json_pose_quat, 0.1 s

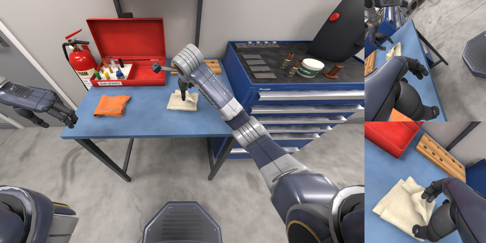R 587 -7 938, 0 0 -100, 100 -6 0, 55, tips 15 12 124, 24 82 125, 7 82 125, -10 40 66, -21 39 59. L 363 392 1000, 0 0 -100, -8 100 0, 65, tips 15 -7 124, 24 -86 125, 7 -87 125, -10 -41 66, -21 -39 59. Base. Head 0 52. Camera 109 2 1339, 61 0 -79, 0 -100 0
{"right": {"position": [0.587, -0.007, 0.938], "rotation": [0.000, -0.728, -0.685, 0.001], "gripper": 0.055, "thumb": [0.015, 0.012, 0.124], "index": [0.024, 0.082, 0.125], "middle": [0.007, 0.082, 0.125], "ring": [-0.010, 0.040, 0.066], "little": [-0.021, 0.039, 0.059]}, "left": {"position": [0.363, 0.392, 1.000], "rotation": [0.000, 0.042, -0.999, 0.001], "gripper": 0.065, "thumb": [0.015, -0.007, 0.124], "index": [0.024, -0.086, 0.125], "middle": [0.007, -0.087, 0.125], "ring": [-0.010, -0.041, 0.066], "little": [-0.021, -0.039, 0.059]}, "base": [0.000, 0.000, 0.000], "head": [-0.001, 0.907]}

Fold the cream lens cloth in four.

{"right": {"position": [0.590, -0.008, 0.936], "rotation": [0.000, -0.707, -0.707, 0.002], "gripper": 0.045, "thumb": [0.015, 0.018, 0.124], "index": [0.024, 0.077, 0.125], "middle": [0.007, 0.077, 0.125], "little": [-0.021, 0.039, 0.058]}, "left": {"gripper": 0.064, "thumb": [0.015, -0.007, 0.125], "index": [0.023, -0.086, 0.125], "middle": [0.007, -0.086, 0.126]}}
